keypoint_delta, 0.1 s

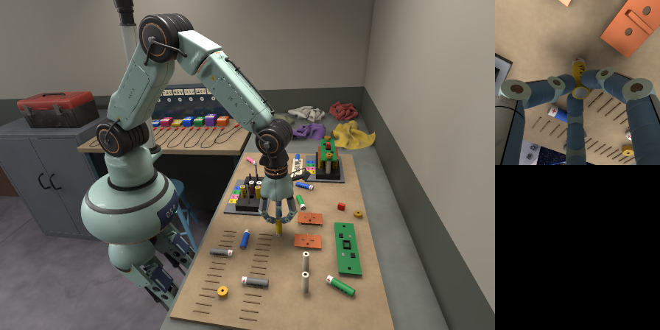R 41 527 603, 1 100 0, -13 0 -99, 12, tips 0 -11 144, 14 5 145, -15 6 146. Base. Camera 1455, -5 50 87, 100 9 0

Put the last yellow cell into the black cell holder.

R500496500498501488502501512t500502498i488497495m512496494
